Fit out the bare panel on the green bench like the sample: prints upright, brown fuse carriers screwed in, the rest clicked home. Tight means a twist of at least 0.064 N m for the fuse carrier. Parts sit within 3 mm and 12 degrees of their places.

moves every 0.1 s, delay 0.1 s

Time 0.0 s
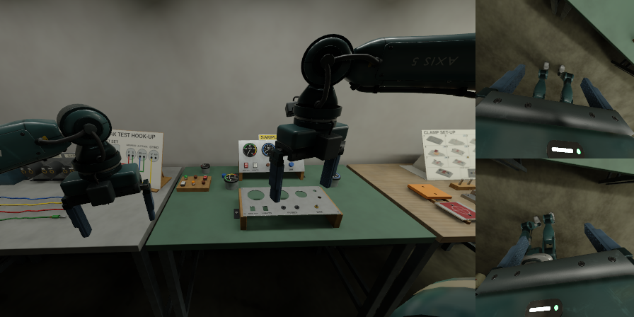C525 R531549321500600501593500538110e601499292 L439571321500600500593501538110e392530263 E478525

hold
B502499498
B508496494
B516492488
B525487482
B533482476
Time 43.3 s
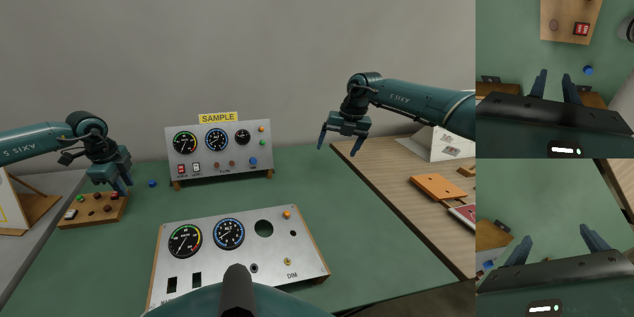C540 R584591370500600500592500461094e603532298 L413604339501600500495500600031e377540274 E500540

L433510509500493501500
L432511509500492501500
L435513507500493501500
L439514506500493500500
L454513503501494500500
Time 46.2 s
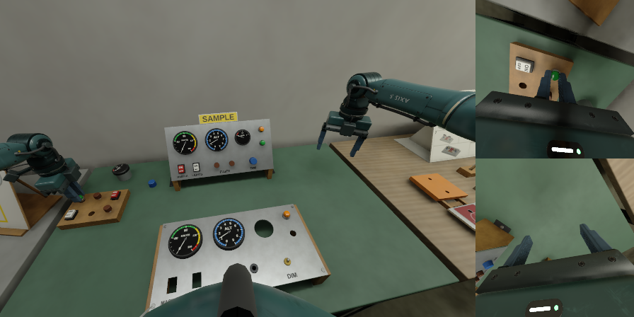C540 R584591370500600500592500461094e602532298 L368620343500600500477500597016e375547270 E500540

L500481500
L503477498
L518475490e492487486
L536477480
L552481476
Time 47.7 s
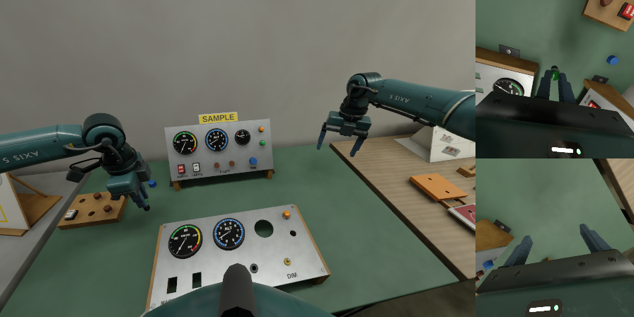C540 R584591370500600500592500461094e602532298 L440598323499600500477500597016e378539276 E500540

L569496487e538495542
L568496488
L569496488499500499500
L570496489
L569498489
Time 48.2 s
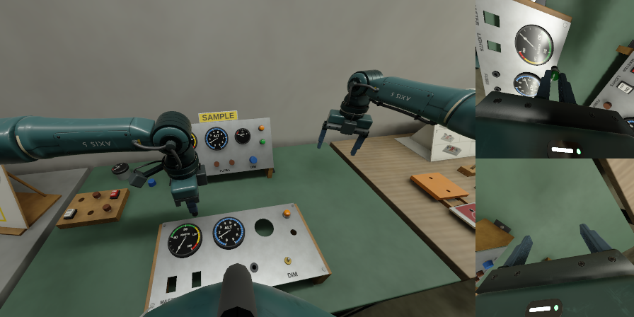C540 R584590370500600500592500461094e602532298 L476595316499600500476500597016e400535298 E500540

L570499489
L570500489
L570500489
L569501490
L567504490
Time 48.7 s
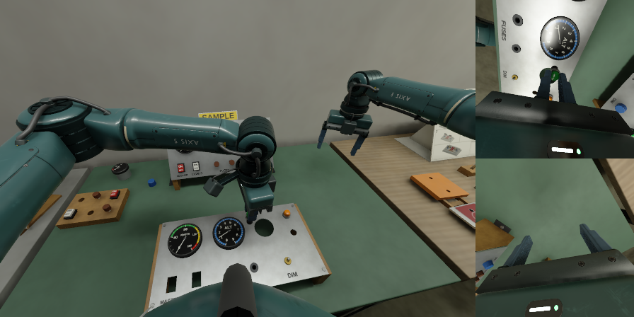C540 R584590370500600500592500461094e602532298 L512595310499600499476500597016e433536311 E500540

L562507491
L547510494
L530511497
L514508500
L504503501500500499500
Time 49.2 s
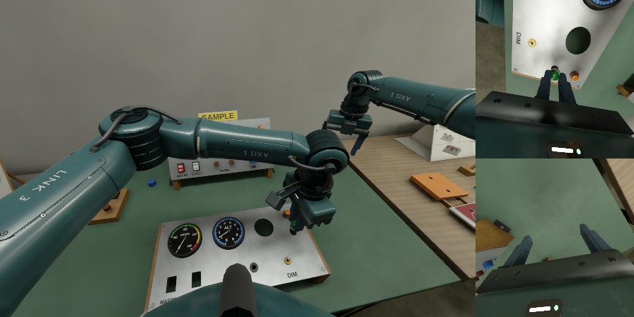C540 R584590370500600500592500461094e602532298 L537599306499600500476500597016e461539310 E500540

L500500501
hold
Re500496501
L500504502501500500500
L500507503502500501500
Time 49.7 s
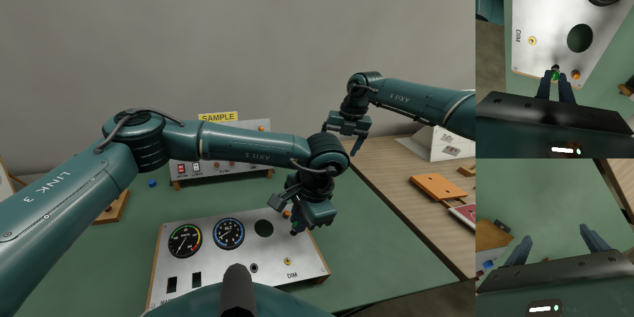C540 R584591370500600500592500461094e602533298 L537601307500600500476500597016e461541310 E500540

L500509502
L501507502
L500508500
L500508499
L500510500
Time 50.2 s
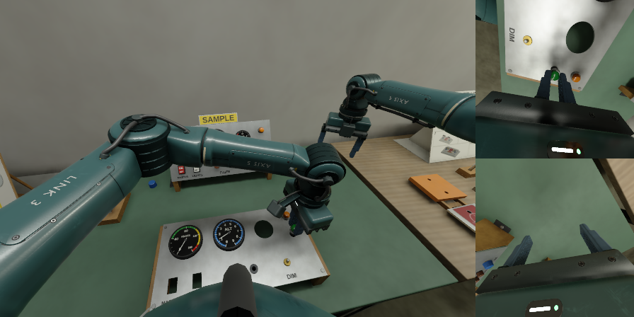C540 R584592370500600500592500461094e603533298 L538605307499600501476498597016e462542309 E500540

L500511500
L500511500
L500510500
L499512500
L499515500
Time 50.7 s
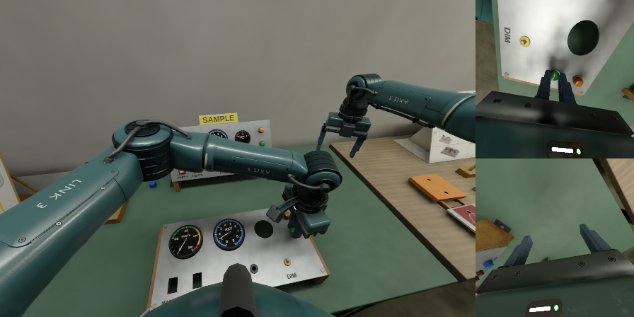C540 R584592370500600500592500461094e603533298 L538609308500600502476498597016e463544310 E500540

L499516500
L499515500
L499508500
L499501500
L499499500
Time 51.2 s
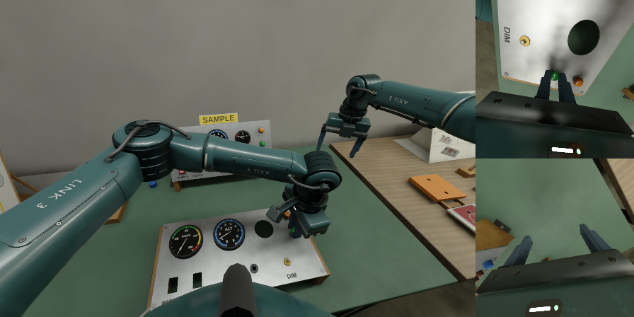C540 R584592370500600500592500461094e603533298 L538609308500600502476498597016e463544309 E500540

hold
hold
hold
L499499500500500500515
hold
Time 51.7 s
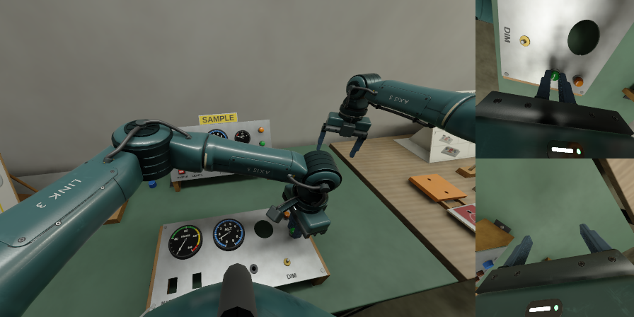C540 R584592370500600500592500461094e602533298 L538609307500600501476499597016e463544309 E500540

hold
hold
hold
hold
L500492500
L498485500
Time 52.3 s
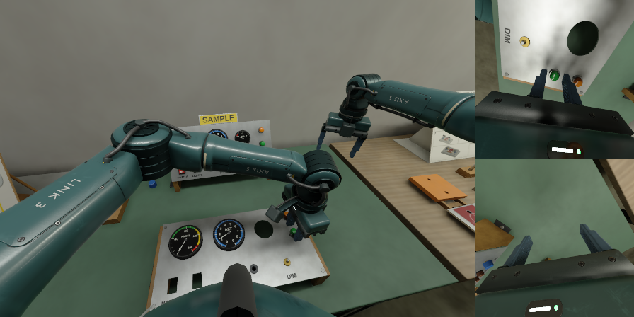C540 R584592370500600500592500461094e603533298 L537609307500600501476499597031e462544309 E500540

L485481504500499500500
L468484508499499500503
L451488512499498500500
L441493513
L436496515500498501500
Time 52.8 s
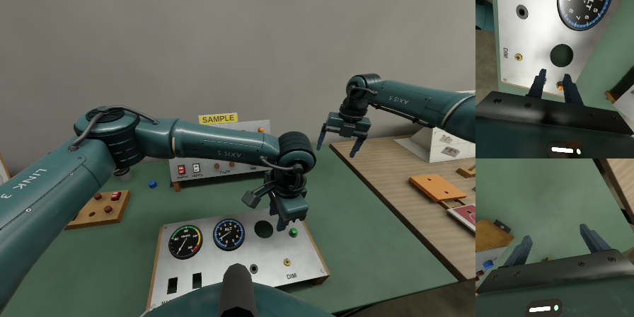C540 R584592370500600500592500461094e603533298 L523601311500600501474499597034e450539311 E500540

L436498515500498501500
L435499515500498501500
L436501515500498500500
L435502515500498500500
L436502515499498501500
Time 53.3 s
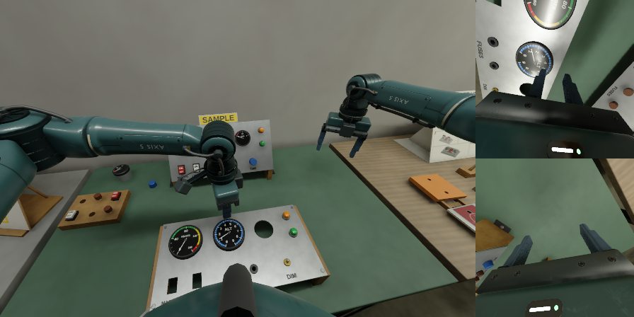C540 R584592370500600500592500461094e603533298 L489600319500600501471499596034e418538307 E500540

L436502515
L437503515500498501500
L436504515
L435505515500498500500e463500466
L435505516500498500500e467499466
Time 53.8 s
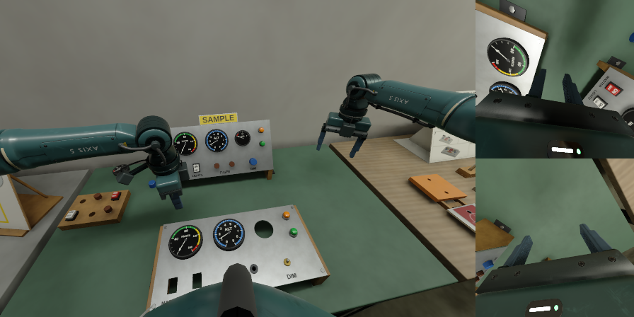C540 R584592370500600500592500461094e603533298 L456601327500600501468499595034e392539292 E500540

L436505516500498501500
L436506515500498501500
L437507515500498501500
L436507515500498500500
L437508515500498500500
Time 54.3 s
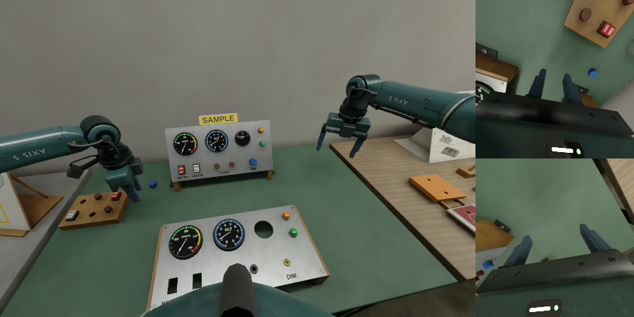C540 R584592370500600500592500461094e603533298 L423605335500600500465500594034e378540276 E500540

L436509515500498501500
L437510515500498501500
L439513514
L445515513500498501500e501502503
L460515510
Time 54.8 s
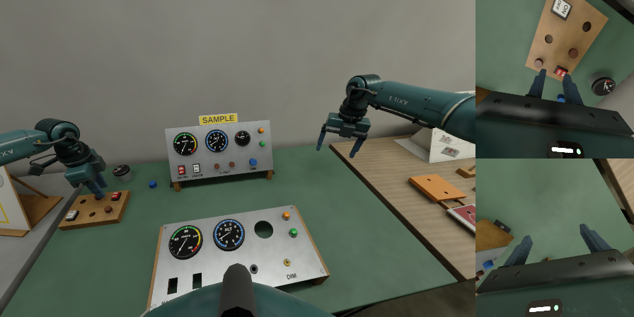C540 R584592370500600500592500461094e603533298 L390610342500600500462501592034e374543269 E500540

L475513507
L489508503
L497503501
hold
hold
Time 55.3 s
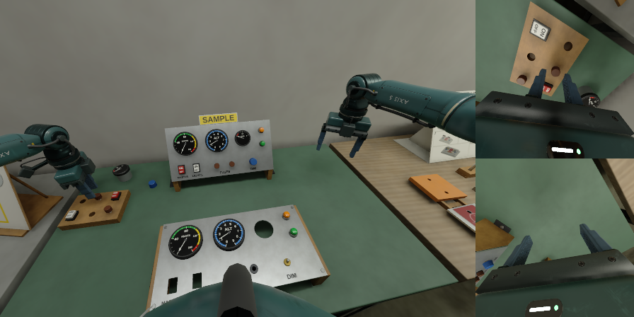C540 R584592370500600500592500461094e603533298 L381614345500600500461500592034e375543271 E500540

hold
L501507502
L501513503500499499500
L501515502
L500512501500500500500
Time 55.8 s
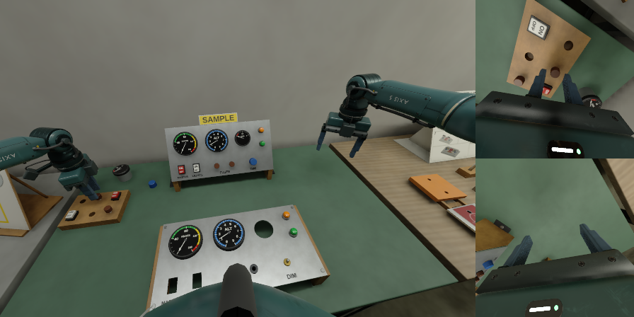C540 R584592370500600500592500461094e603533298 L381618346500600500460500592034e376544272 E500540

L500509500
L500505500
hold
L500501500
L500500500500500500466
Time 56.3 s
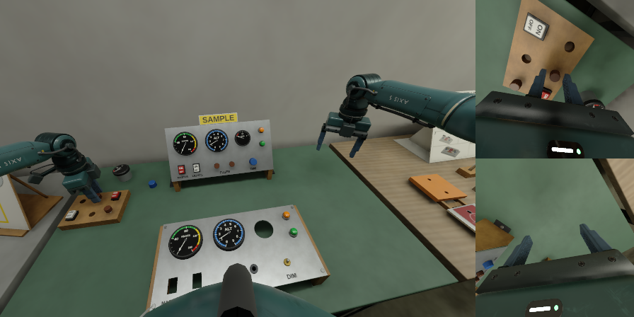C540 R584592370500600500592500461094e603533298 L381621346500600500460500592034e377546273 E500540

hold
hold
hold
hold
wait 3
L500495500
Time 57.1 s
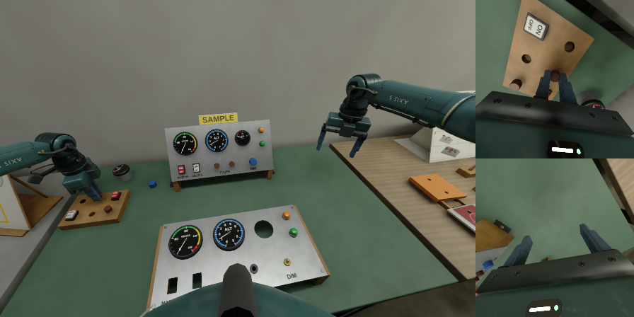C540 R584592370500600500592500461094e603533298 L381621346500600500460500592018e377546273 E500540

L500489500
L501481500
L503475499500499500500
L517473493500495500500
L535475485500490500500
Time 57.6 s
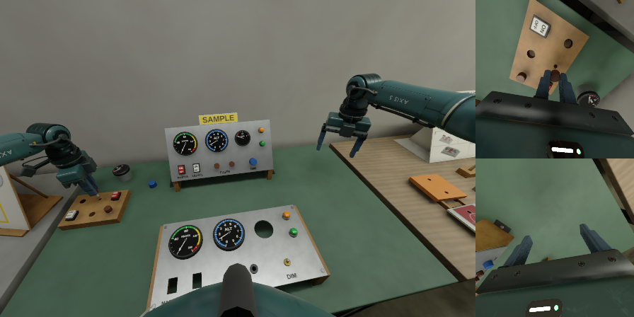C540 R584592370500600500592500461094e603533298 L382613345500600500459500591018e376543272 E500540

L550479478500483499500
L558482474500477499500
Re500500500 L561486472499475499500e498493497
L564489471499475499500
L564491471499475499500
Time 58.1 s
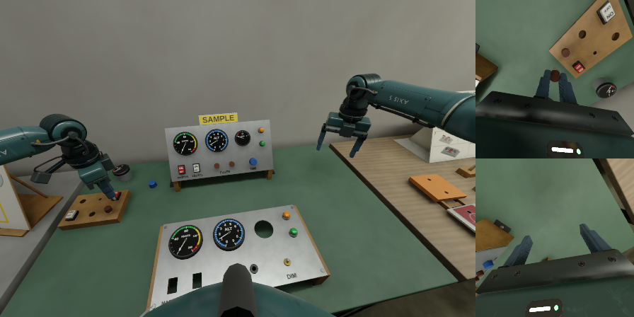C540 R584592370500600500592500461094e603533298 L410603333500600500430500572018e373540267 E500540

L563492471499475499500
L564492471500474499500
L564493471499474499500e515495526
L564494471499474499500e522492533
L564494471499474499500e527494537
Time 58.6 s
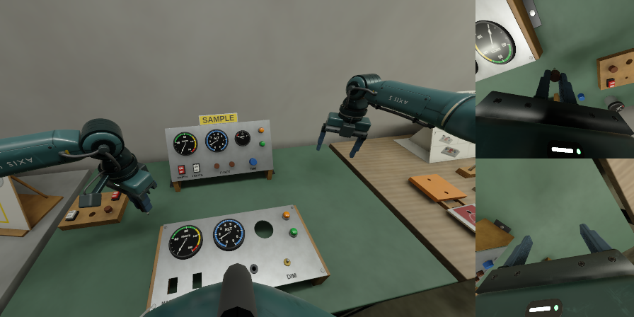C540 R584592370500600500592500461094e603533298 L442599318500600500406500534018e377539275 E500540

L563495471499474500500e535497541
L563496471499474499500e542496542
L563497471499474499500
L562497472500474499500
L563499471499474500500
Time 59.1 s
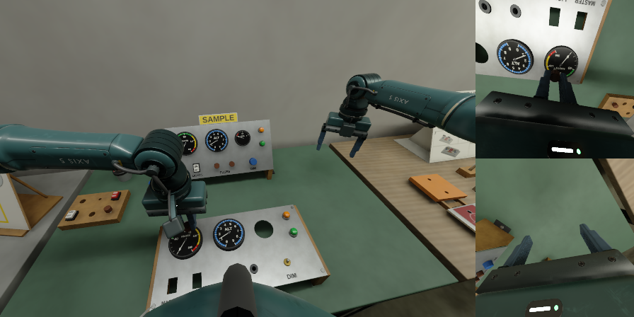C540 R584592370500600500592500461094e603533298 L475597303500600500401500489018e396535296 E500540

L562501472499474500500
L561504473499474499500
L556506475500475499500
L543509480500479499500
L527511487500485500500
